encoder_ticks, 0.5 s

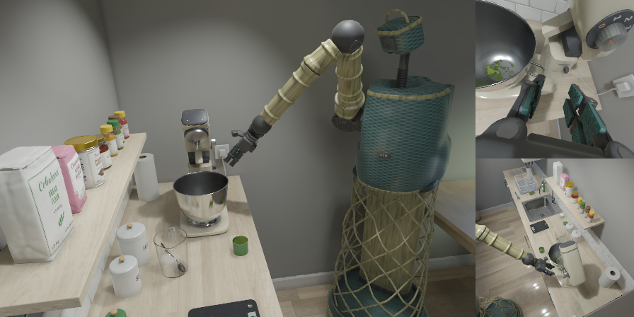R joints 143 -14 -41 131 -35 2 78, 542 -584 262, 17 -64 -75, -91 -39 12, 45. Torso joints 756. Camera 1692 383 865, -72 -58 -37, -61 79 -5
3673,1888,1577,3536,1650,2068,2934,45,756

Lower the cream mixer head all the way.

3826,1932,1727,3434,1596,1734,2831,76,757
